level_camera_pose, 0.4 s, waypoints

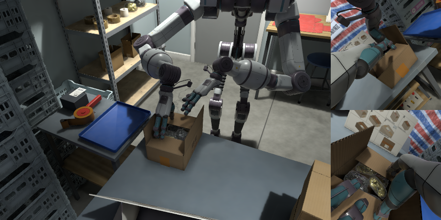R -36 797 889, 0 100 -1, -39 -1 -92, 119, tips 21 -14 152, 30 129 154, 6 130 154. L 137 797 1007, -11 96 -25, 69 26 68, 35, tips 73 -128 92, 38 -177 120, 7 -189 126. Base. Camera 913, -3 62 79, 100 5 0
R491699472500600499461499408119t500500500i500500500m500500500 L534699502489596475569526568035t500500500i500500500m500500500 B500500500

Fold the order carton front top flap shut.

R491700472500600499462499408119i500501500m500498500 L540691485465592480581540542035m499499499
